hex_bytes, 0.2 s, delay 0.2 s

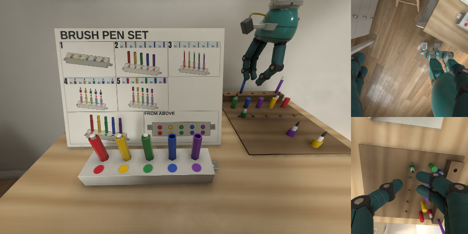R 225 125 355, -2 100 2, -18 -2 98, 20, tips 0 -19 145, 12 18 146, -12 18 146. L -410 -140 -45, 1 100 0, 91 -1 41, 126, tips 0 75 145, 12 -74 147, -12 -74 147. Base. Head -24 37. Camera 278, 0 60 80, 100 0 0

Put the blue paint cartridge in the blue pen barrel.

6ACA4681E80C7FF802D71800800800800800800800800800800800800800800800000800800800800800800800800800800800800800800
